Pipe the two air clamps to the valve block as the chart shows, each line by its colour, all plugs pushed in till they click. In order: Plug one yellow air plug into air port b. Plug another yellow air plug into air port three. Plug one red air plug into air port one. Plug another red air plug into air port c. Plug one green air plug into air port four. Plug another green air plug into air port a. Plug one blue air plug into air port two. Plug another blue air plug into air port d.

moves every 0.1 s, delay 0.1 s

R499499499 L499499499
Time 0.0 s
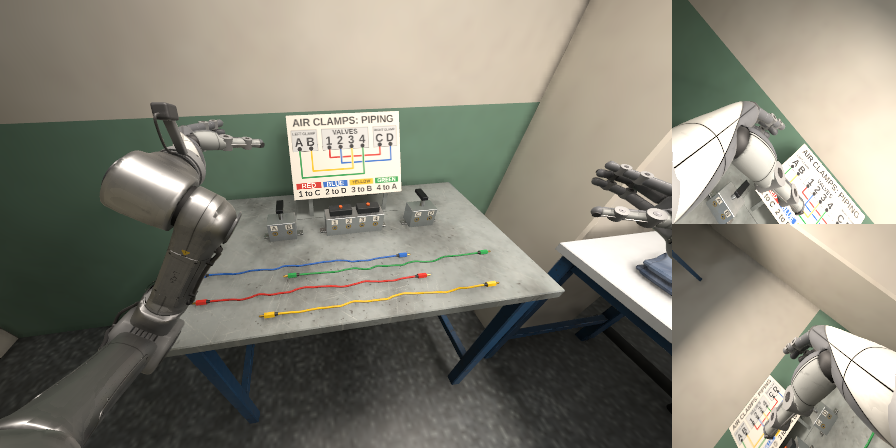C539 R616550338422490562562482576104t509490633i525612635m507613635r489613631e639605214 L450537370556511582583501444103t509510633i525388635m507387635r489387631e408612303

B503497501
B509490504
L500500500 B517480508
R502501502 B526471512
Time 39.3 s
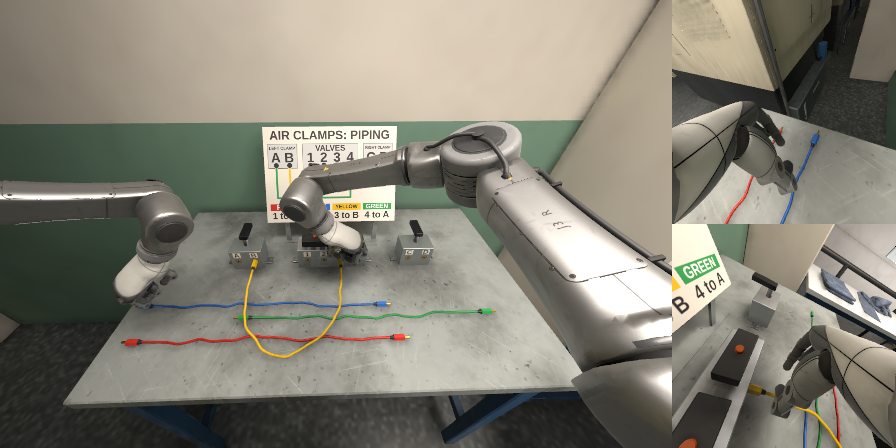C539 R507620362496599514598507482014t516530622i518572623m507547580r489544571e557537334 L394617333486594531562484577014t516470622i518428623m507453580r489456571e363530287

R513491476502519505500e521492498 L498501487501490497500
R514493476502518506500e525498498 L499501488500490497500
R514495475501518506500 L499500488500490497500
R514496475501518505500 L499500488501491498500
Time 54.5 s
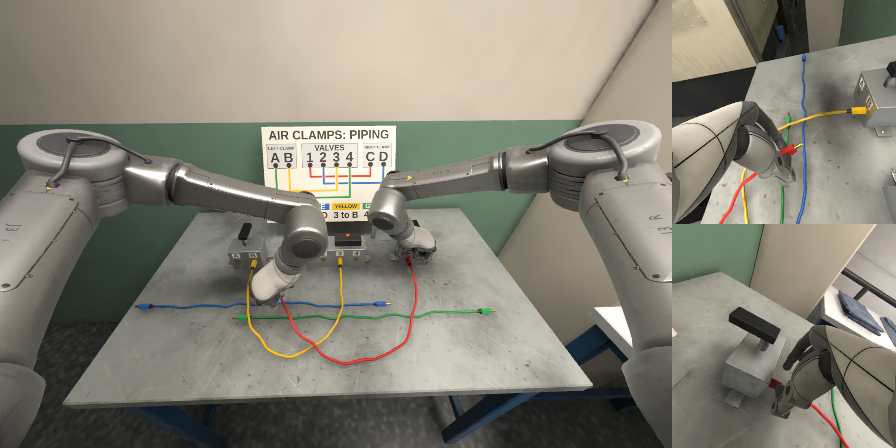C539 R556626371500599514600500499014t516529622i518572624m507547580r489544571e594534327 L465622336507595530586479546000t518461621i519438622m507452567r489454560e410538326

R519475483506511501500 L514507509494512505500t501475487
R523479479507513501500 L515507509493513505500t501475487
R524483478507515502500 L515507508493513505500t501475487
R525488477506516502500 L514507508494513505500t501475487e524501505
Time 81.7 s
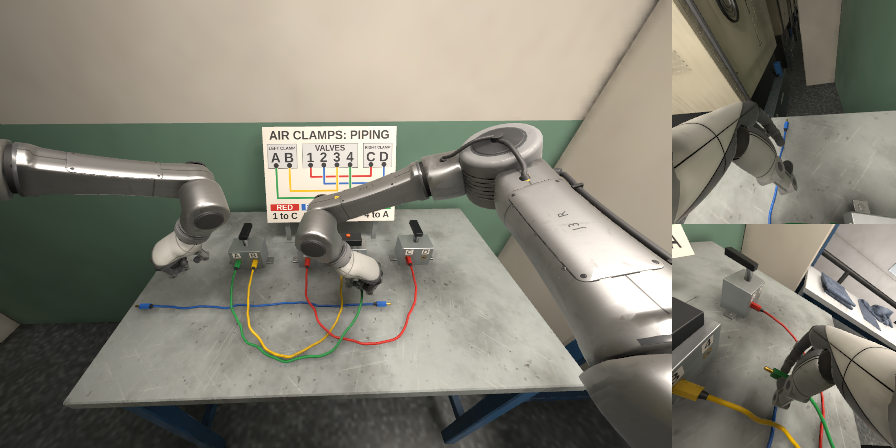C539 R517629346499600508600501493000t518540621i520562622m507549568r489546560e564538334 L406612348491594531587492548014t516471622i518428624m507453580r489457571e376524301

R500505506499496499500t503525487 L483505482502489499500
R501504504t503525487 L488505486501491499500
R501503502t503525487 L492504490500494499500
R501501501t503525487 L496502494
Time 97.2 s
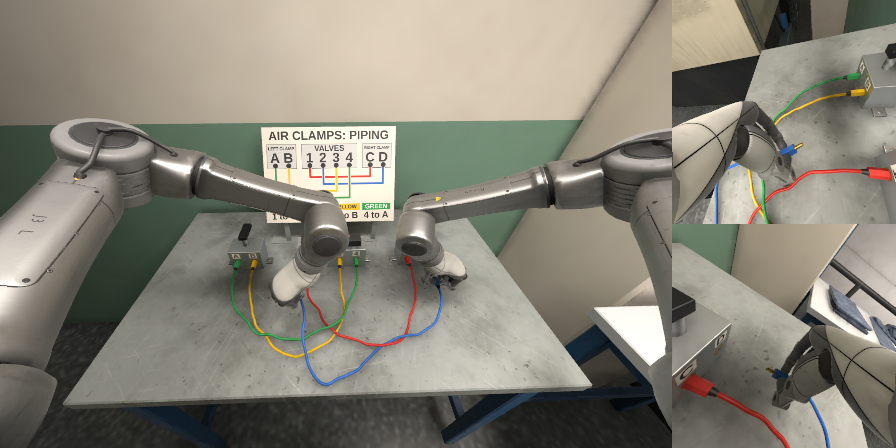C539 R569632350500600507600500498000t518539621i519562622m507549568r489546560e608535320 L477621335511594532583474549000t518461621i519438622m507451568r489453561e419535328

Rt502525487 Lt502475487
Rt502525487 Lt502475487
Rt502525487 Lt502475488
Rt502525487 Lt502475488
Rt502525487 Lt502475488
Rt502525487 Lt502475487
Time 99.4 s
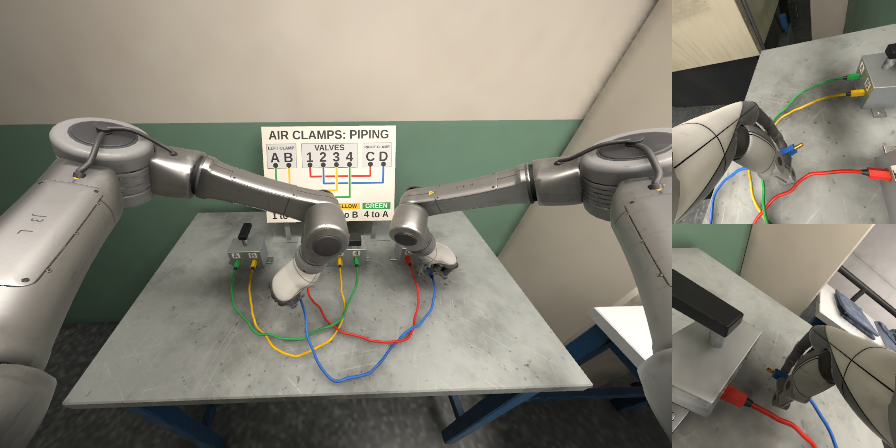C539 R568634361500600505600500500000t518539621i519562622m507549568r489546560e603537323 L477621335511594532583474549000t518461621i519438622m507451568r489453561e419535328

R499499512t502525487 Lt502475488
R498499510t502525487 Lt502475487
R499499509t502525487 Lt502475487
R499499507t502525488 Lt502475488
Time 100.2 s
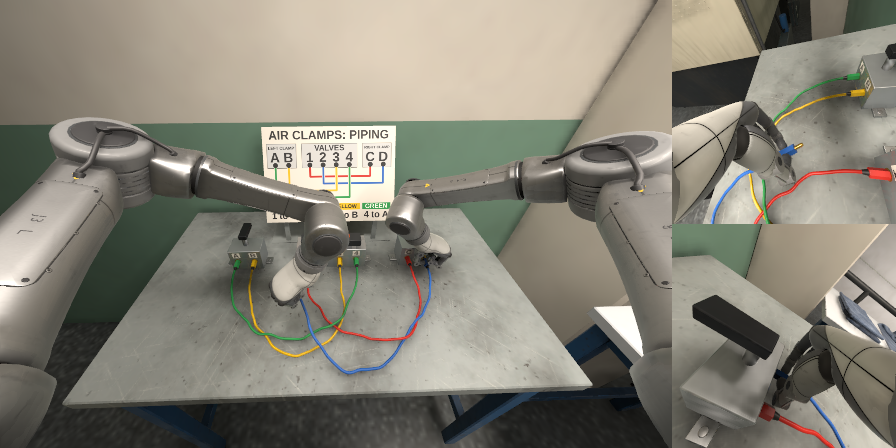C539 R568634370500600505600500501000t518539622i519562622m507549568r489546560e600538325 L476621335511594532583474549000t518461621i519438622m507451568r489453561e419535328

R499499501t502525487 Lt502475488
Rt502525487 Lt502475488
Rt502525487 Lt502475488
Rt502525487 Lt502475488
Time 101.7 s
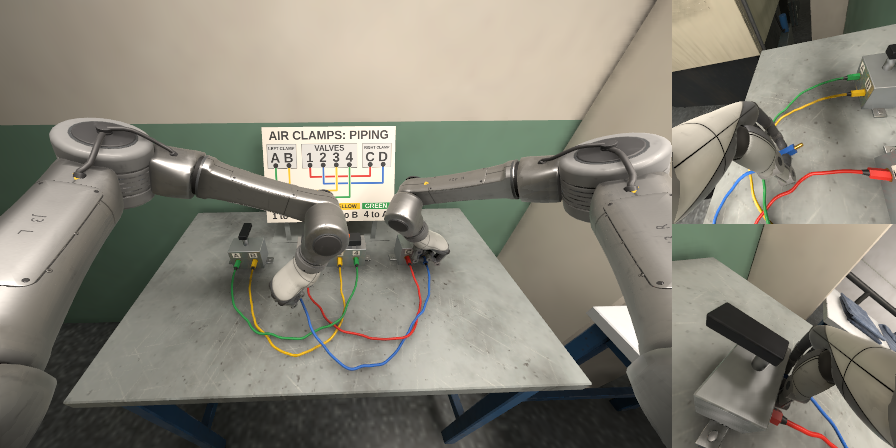C539 R568634373500600505600500501000t518539621i519562622m507549568r489546560e599539326 L476621336511594532583474549000t518461621i519438622m507451568r489453561e419535329

Rt503525488 Lt502475488
Rt503525488 Lt502475488
R500499502t503525487 Lt502475488
R500499500t503525487 Lt502475488
R499500498t503525487 Lt502475488
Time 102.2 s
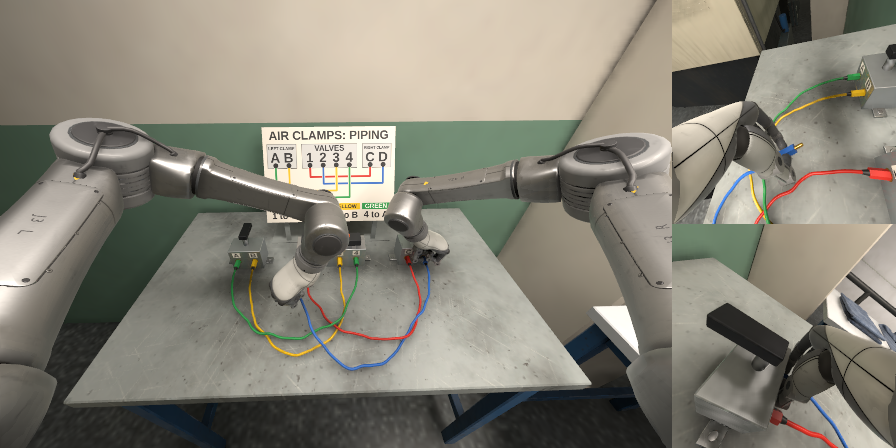C538 R568634373500600506600500501000t518539622i519562622m507549568r489546560e599539326 L476621336511594532583474549000t518461621i519438622m507451568r489453561e419535329

R499499497t503525487 Lt502475488
Rt503525488 Lt502475488
Rt503525487 Lt502475488
Rt503525487 Lt502475488
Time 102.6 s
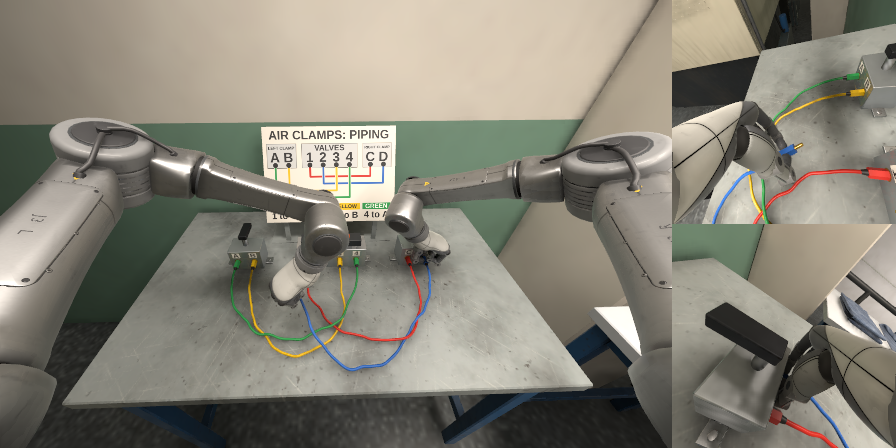C539 R568634372500600506600500501000t518539621i519562622m507549568r489546560e599538325 L476621335511594532583474549000t518461621i519438622m507451568r489453561e419535328

Rt503525487 Lt502475488
Rt503525487 Lt502475488
Rt501514494i503487493 Lt502475488
Rt500501500i500498500 Lt502475488
Rt500499500i499500500 Lt502475488
Ri499501500 Lt502475488
Rt500499499 Lt502475488
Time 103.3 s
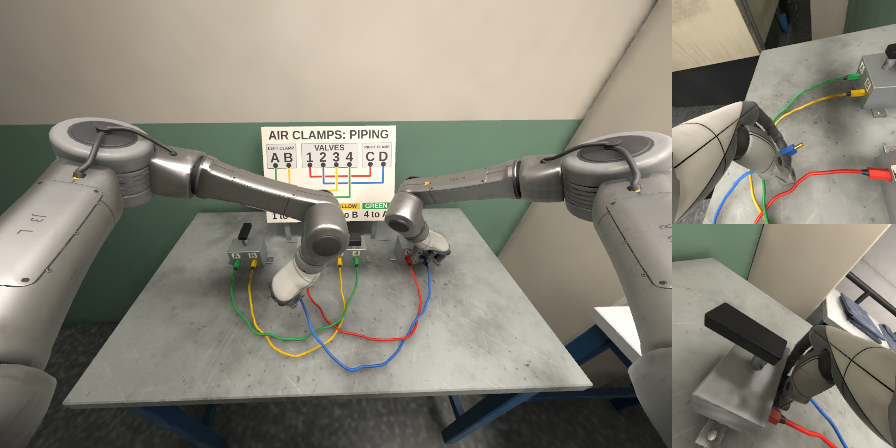C539 R568634372500600506600500501003t518537622i519564623m507549568r489546560e599538325 L476621335511594532583474549000t518461621i519438622m507451568r489453561e419535328

Rt500499500i500501500 Lt502475488
Rt499495500i499504500 Lt502475488
Rt499493500i499507500m500499505r500498505 Lt502475488
Rt499492501i499507501m500499506r500499506 Lt502475488
Rt498492501i499504501m500500506r500499506 Lt502475488
Rt499492502i500501501m499500506r500499506 Lt502475488
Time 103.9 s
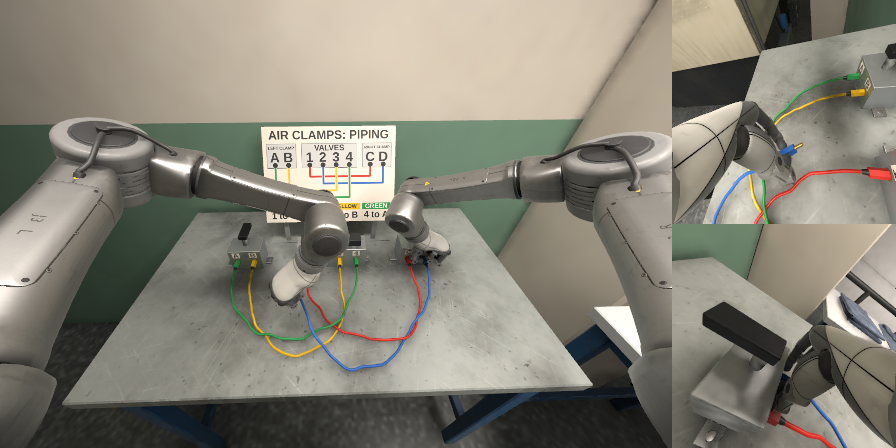C539 R568634372500600505600500501009t517534621i518571623m507548572r489545564e599538325 L476621335511594532583474549000t518461621i519438622m507451568r489453561e418535328

Rt498492501m499499506 L499499499t502475488
Rt498492501r500499503 Lt502475488
R498498499t499492501m500500502 Lt502475488
R497496499t499492501r500500501 Lt502475488
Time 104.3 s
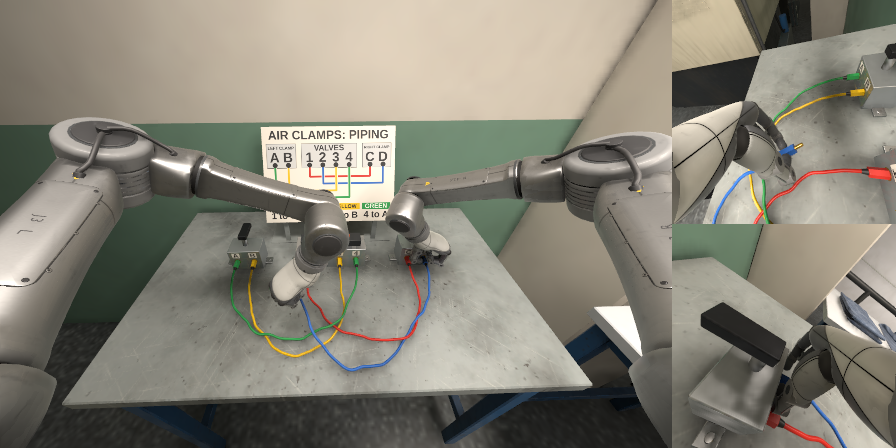C539 R568634372500600505600500501012t517531622i518572624m506547579r489544570e599538325 L476621335511594532583474549000t518461621i519438622m507451568r489453561e418535328

R497494499 L500500499500501500500t502475488
R498489498500501499500t499494501 L501501500499502501500t502475488
R500482497501502499500t501502500 L502501502499503502500t502475488
R502476495503503500500t501505500 L505502503498504503500t502475488
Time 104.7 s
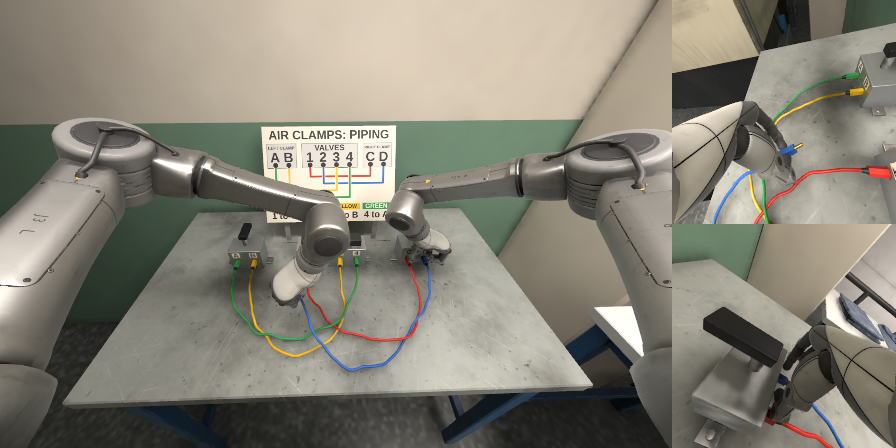C539 R568632371500600505600500500020t515524623i518572624m506547580r489544571e600537325 L477621336511594531584475548000t518461621i519438622m507451568r489453561e420535328

R505471491505505500500 L508504505497506504500t502475488
R507470487507508500500t501503500 L511506507496509505500t502475488
R509474483508511500500 L512507509495512505500t502475488
R510479480509513500500 L514507509494513506500t502475488
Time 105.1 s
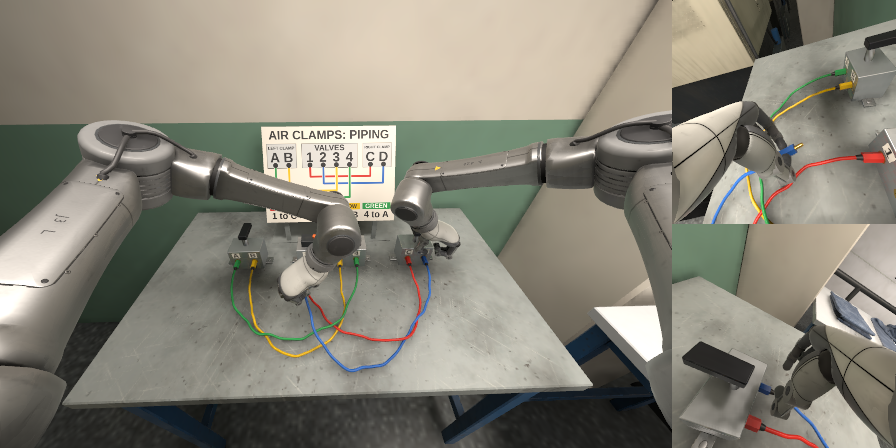C539 R570620368501599513600500492015t516529623i518572624m506547580r489544571e604530321 L480623338508596526589482541000t518461621i519438622m507451568r489453561e426536330

R511483478509514501500 L514507509493513506500t502475488
R512487477508514501500 L514506509494513505500t502475488
R513491476507515502500 L513506508494512504500t502475488
R513495475506516503500e513497489 L511506508495511504500t502475488
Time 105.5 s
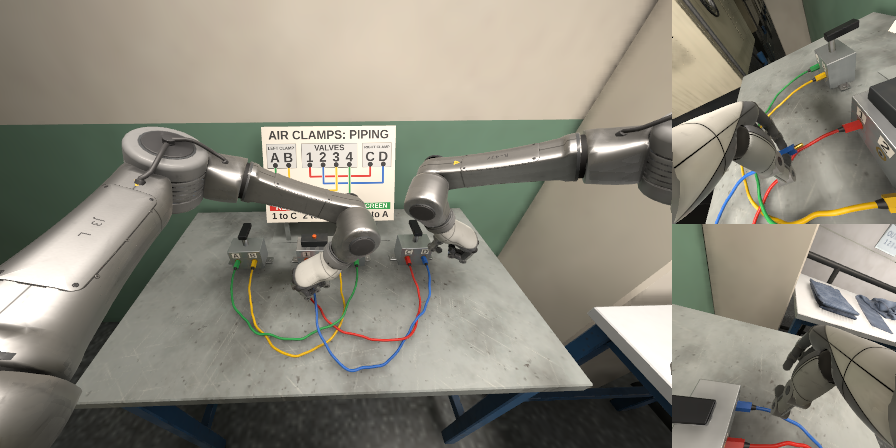C539 R575613360503596526596504473015t516529623i518572624m506547580r489544571e612525315 L486627342503599514597494523000t518461621i519438622m507451568r489453561e437539331

R512500476505516503500e514498489 L509507508496509503500t502475488
R511503479504514503500e514504490 L506507507497507502500t502475488
R509505483502512502500e511507493 L503506506498504501500t502475488
R507505486500509502500e506506496 L501504505t502475488
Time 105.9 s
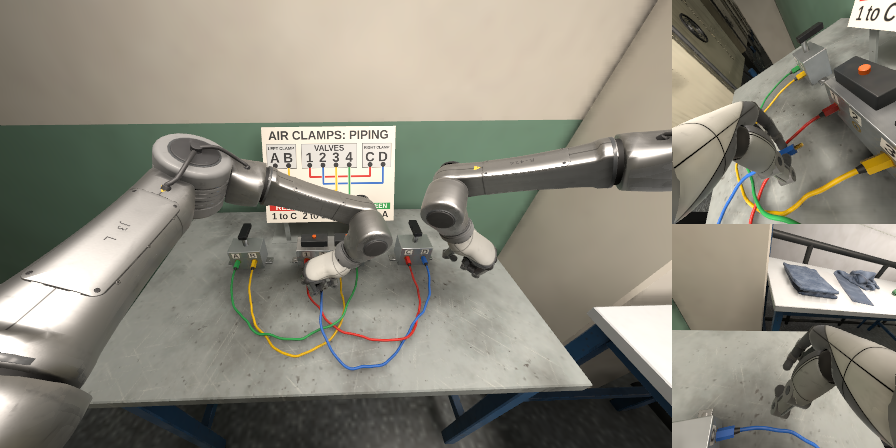C539 R581613351506594534587512452015t516529623i518572624m506547580r489544571e619525309 L490630346499600506599500510000t518461621i519438622m507451568r489453561e444542332

R504504490500506501500 L500503503t502475488
R502502494500503501500 Lt502475488
Lt502475488
L499499499t502475488
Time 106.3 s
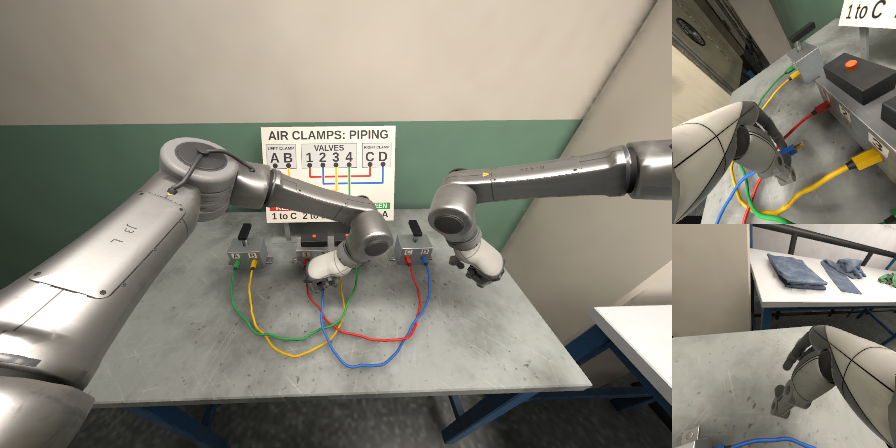C539 R583615347507594534582514444014t516529623i518572624m506547580r489544571e621526307 L491632348499600505600500509000t518461621i519438622m507451568r489453561e445543332

R499499499 L499499499500501500500t502475488
Lt502475488
Lt502475488
Lt502475488
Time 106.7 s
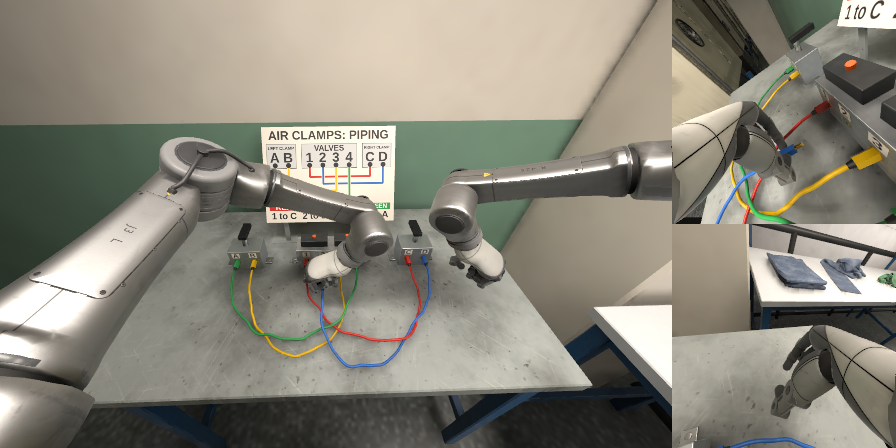C539 R583615347507594533582514444014t516529623i518572624m506547580r489544571e622526307 L491632348499600505600501508000t518461621i519438622m507451568r489453561e445543332

L499500501t502475488
L499501505t502475488
L498503511501499499500t502475488
L498505517t502475488
L498505520t502475488
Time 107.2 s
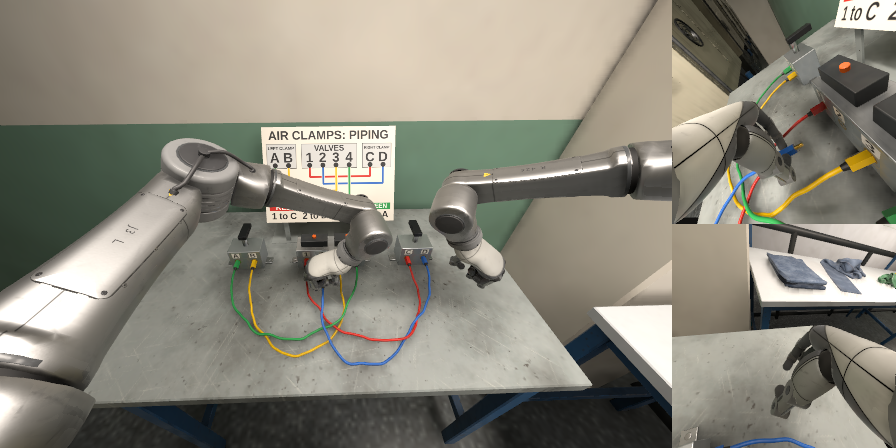C539 R583615347507594534582514444014t516529623i518572624m506547580r489544571e622526307 L491633350499600506600500509000t518461621i519438622m507451568r489453561e445544332

L498503519t502475488
L498501517t502475488
L499499515t502475488
L499499514t502475488
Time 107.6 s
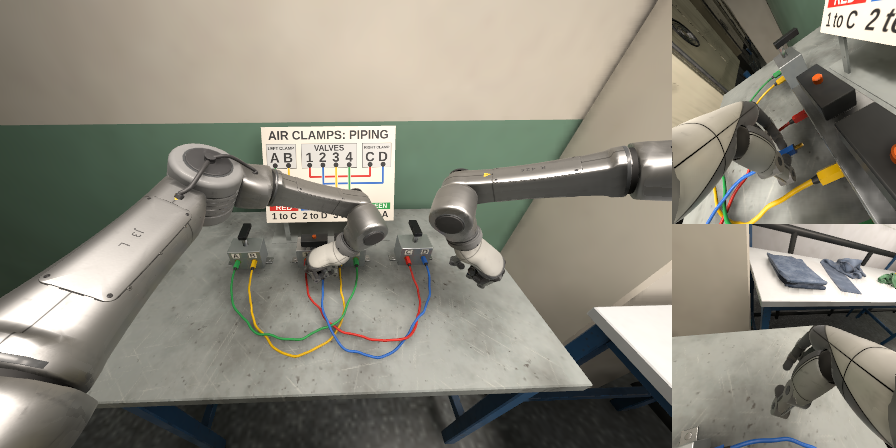C539 R583615346507594533582514444014t516529623i518572624m506547580r489544571e622526307 L490635359500600506600500509000t518461621i519438622m507451568r489453561e447545332

L499499512t502475488
L498499509t502475487
L498499507t502475487
L499499505t502475487
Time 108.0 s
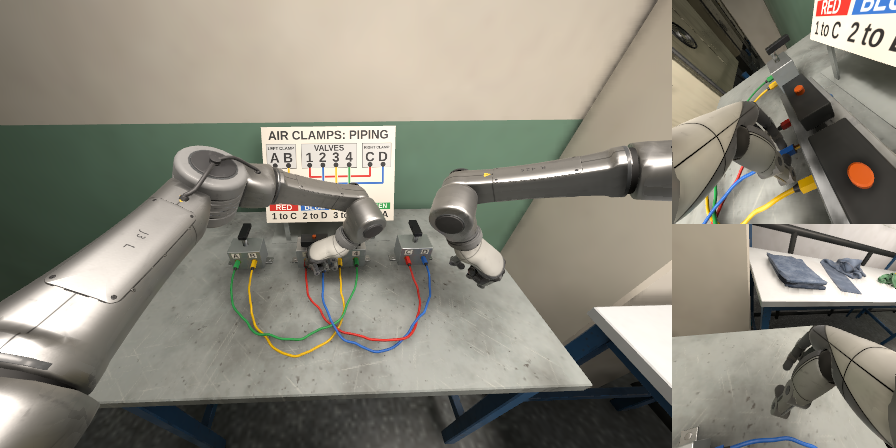C539 R583615346507594533582514444014t516529623i518572624m506547580r489544571e622526307 L490635365500600506600500509000t518461621i519438622m507451568r489453561e448546332

L499499504t502475487
Lt502475488
Lt502475488
Lt502475488
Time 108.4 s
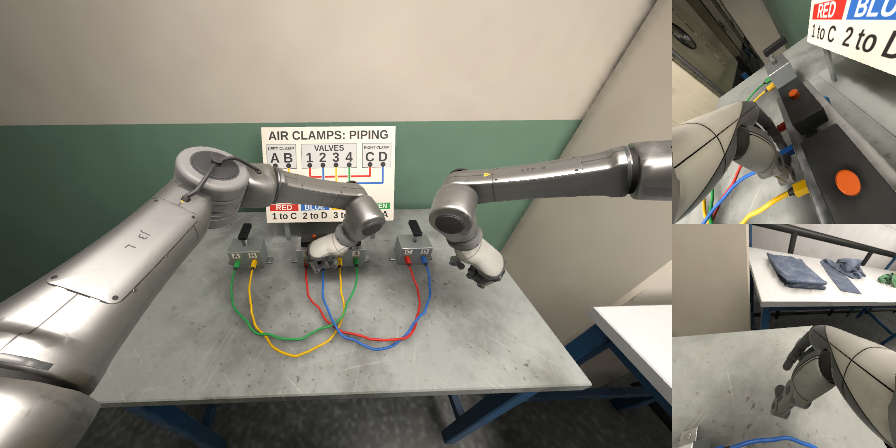C539 R583615347507594534582514444014t516529623i518572624m506547580r489544571e622526308 L490635367500600506600500509000t518461621i519438622m507451568r489453561e449547332

L499499501t502475487
Lt502475487
L499499502t502475487
L499499504t502475487
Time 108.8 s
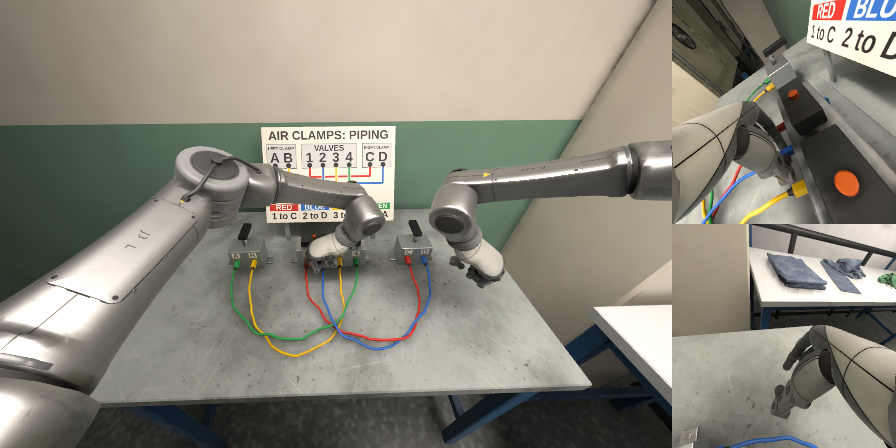C539 R583615347507594534582514444014t516529623i518572624m506547580r489544571e622526308 L490635367500600506600500509000t518461621i519438622m507451568r489453561e449546332

L499499505t502475487
L499499507t502475488
L499500508t502475488
L499500508t502475487
